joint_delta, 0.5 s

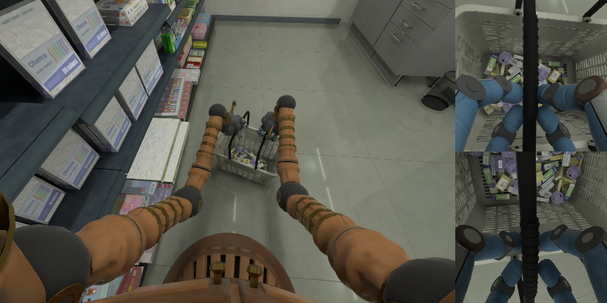R joints -9 33 10 74 2 -93 -24, 827 -168 436, 22 13 -97, 89 39 25, 29, tips 0 -24 179, 24 0 179, 0 24 179, -24 0 179. L joints -19 28 10 76 11 -76 127, 841 3 435, 41 -34 -85, 36 -79 49, 17, tips 0 19 177, 22 -2 176, 3 -18 176, -18 2 176. Torso joints 17. Camera 109 5 1251, 57 4 -82, 8 -100 0

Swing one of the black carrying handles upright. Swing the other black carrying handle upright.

R503497501512501490497527t500486500i513500500m500513500r487500500 L497497500513499492505538t500519502i516501503m498481503r482499503
